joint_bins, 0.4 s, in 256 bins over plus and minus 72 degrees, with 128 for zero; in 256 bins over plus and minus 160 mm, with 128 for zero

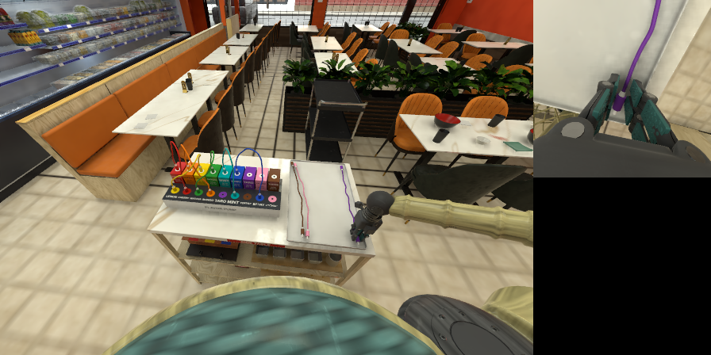R joints 66 91 82 128 69 65 58, 435 -483 923, 0 0 -100, -29 -96 0, 21. Torso joints 836. Base. Head -11 46. Camera 129 -17 1686, 68 -14 -72, -19 -98 0

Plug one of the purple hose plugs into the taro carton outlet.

128 128 128 128 128 128 128 0 128 128 128 128 128 128
